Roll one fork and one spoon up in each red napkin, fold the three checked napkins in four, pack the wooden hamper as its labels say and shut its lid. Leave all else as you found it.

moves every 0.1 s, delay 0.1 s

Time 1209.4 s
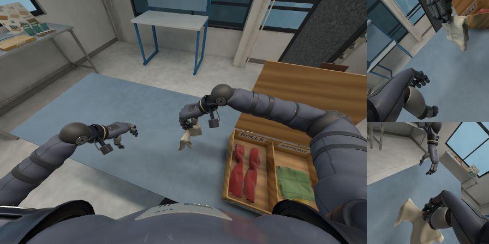C555 R510617328500600500402500521000t518544623i523557626m504551624r487549621l472550610e609574298 L439630317501600500446500416062t515492624i521415625m504414625r487414622l473411609e376592235 E500554

R510492498500514500500t501520491 L494496484500496500500
R509493498500514500500 L495498485500497501500
R509493499500514499500 L496498487500497501500
R509492499500513500500e507494496 L498499492
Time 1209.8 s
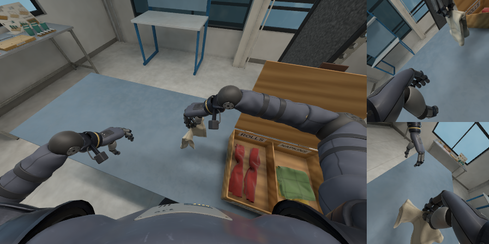C555 R514614328499600500408499539000t518545623i523557626m504551624r487549621l472550610e614572295 L437628311500600500450500413062t515492624i521415625m504414625r487414622l473411609e375589227 E500554

R509493499500513500500
R509494499500513500500 L500500500
R509494499500513500500
R509495498500513499500
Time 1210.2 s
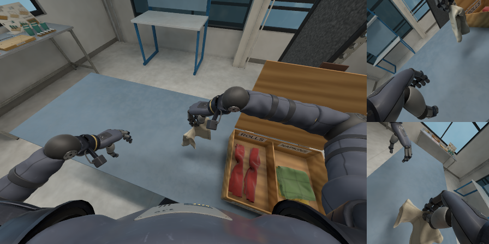C555 R519610327499600500419499559000t518545623i523557626m504551624r487549621l472550610e616570293 L436628308500600500452500412062t515492624i521415625m504414625r487414622l473411609e375588224 E500554

R508495498500512499500
R507496498500511500500
R507496498500511500500
R507497498500511500500
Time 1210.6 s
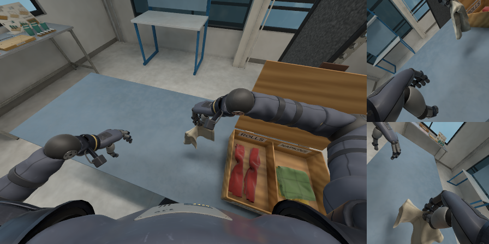C555 R522608326500600500431500573000t518545623i523557626m504551624r487549621l472550610e618570292 L436628308500600500452500412062t515492624i521415625m504414625r487414622l473411609e375588224 E500554

R507497498500510500500r500499500
R506498498500510500500
R506499499500509500500
R505499499500509499500
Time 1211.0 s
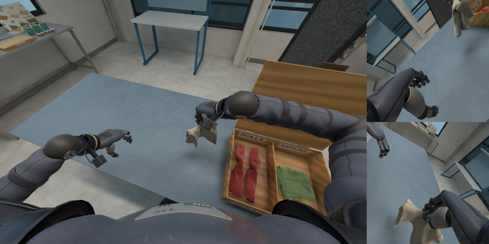C555 R525607326500600500444499583000t518545623i523557626m504551624r487548621l472550610e618570291 L436628308500600500452500412062t515492624i521415625m504414625r487414622l473411609e375588224 E500554

R505499498500508499500
R504499498500507500500
R504500499499506500500
R503500500500504500500
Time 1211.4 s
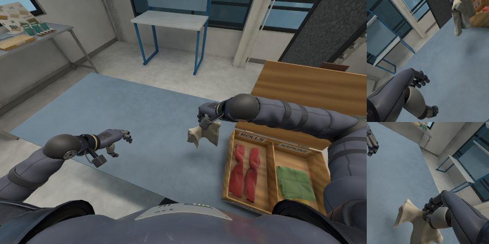C555 R527607325500600501454500589000t517545623i523557626m504551624r487548621l472550610e618571291 L436628308500600500452500412062t515492624i521415625m504414625r487414622l473411609e375588224 E500554

hold
hold
hold
hold
